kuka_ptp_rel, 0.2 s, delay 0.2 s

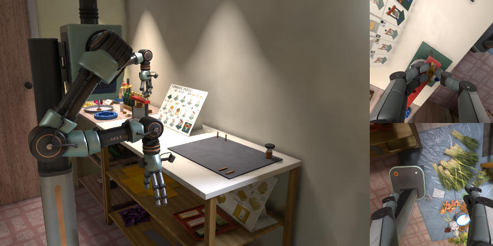R joints -45 6 140 1 -96 94, 185 -260 897, 0 -6 -100, 1 -100 6, 126, tips 0 -75 146, 12 74 147, -12 74 147. L joints 24 61 73 56 -105 25, 455 621 1077, 0 0 -100, -76 -65 0, 9, tips 0 15 145, 12 -11 147, -12 -11 146. Torso joints 829. Base. Camera -140 -1202 1426, 41 87 -27, 91 -42 1

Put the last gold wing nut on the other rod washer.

R: PTP_REL {A1 -0.01, A2 0.08, A3 0.00, A4 0.07, A5 0.01, A6 0.06}
L: PTP_REL {A1 0.08, A2 -0.21, A3 -0.08, A4 -0.24, A5 0.02, A6 -0.04}
L: GRIP(0.0)
